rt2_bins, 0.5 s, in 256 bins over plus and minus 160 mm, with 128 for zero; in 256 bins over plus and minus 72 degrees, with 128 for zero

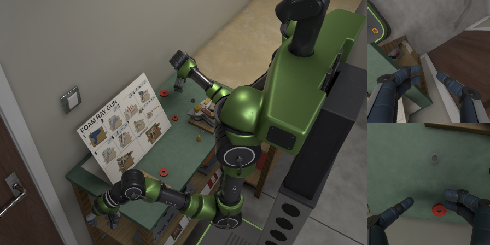R 611 -365 67, 6 -3 -100, -20 98 -4, 53, tips 0 -36 136, 12 34 135, -12 34 134. L 420 458 136, 23 11 -97, 55 80 22, 30, tips 0 24 146, 12 -24 146, -12 -23 146. Base. Camera -106 829 1281, 34 -59 -73, -85 -53 3

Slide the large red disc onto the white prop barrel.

0 178 153 104 130 132 132 156 128 129 130 128 124 125 128 125 126 128 128 128 128 128 128 193 128 128 128 128 128 128 128 128 128 128 128 128
